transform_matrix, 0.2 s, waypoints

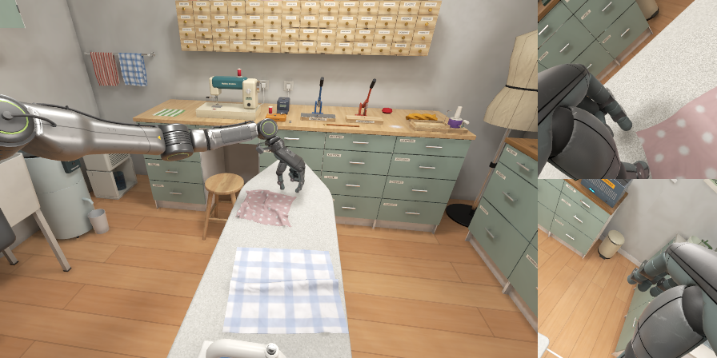R 709 45 1567, 0 0 -100, 100 0 0, 114, tips 18 -13 147, 25 124 148, 5 125 149, -15 125 145, -33 123 122. L 649 763 919, -1 0 -100, -98 19 1, 26, tips 18 -24 148, 18 -84 149, 8 -52 88, -12 -48 79, -25 -46 70. Camera 686 -169 1469, -11 87 -48, 99 14 1
right matrix: -0.001 1.000 -0.002 0.709 1.000 0.001 -0.002 0.045 -0.002 -0.002 -1.000 1.567; gripper: 0.114; thumb: 0.018 -0.013 0.147; index: 0.025 0.124 0.148; middle: 0.005 0.125 0.149; ring: -0.015 0.125 0.145; little: -0.033 0.123 0.122
left matrix: -0.193 -0.981 -0.015 0.649 -0.981 0.193 -0.004 0.763 0.007 0.013 -1.000 0.919; gripper: 0.026; thumb: 0.018 -0.024 0.148; index: 0.018 -0.084 0.149; middle: 0.008 -0.052 0.088; ring: -0.012 -0.048 0.079; little: -0.025 -0.046 0.070

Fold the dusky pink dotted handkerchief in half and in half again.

right matrix: -0.001 1.000 -0.001 0.709 1.000 0.001 -0.001 0.045 -0.001 -0.001 -1.000 1.567
left matrix: -0.194 -0.981 -0.009 0.650 -0.981 0.194 -0.002 0.754 0.003 0.008 -1.000 0.902; gripper: 0.024; thumb: 0.018 -0.027 0.147; index: 0.018 -0.083 0.149; middle: 0.007 -0.052 0.089; ring: -0.012 -0.049 0.079; little: -0.025 -0.046 0.071
